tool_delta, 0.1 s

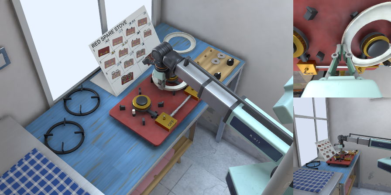R 73 1151 1079, 3 100 5, 53 -6 84, 3. Base. Camera 1241, 0 75 66, 100 0 0

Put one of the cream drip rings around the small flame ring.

R500500500500500500515 B500500500
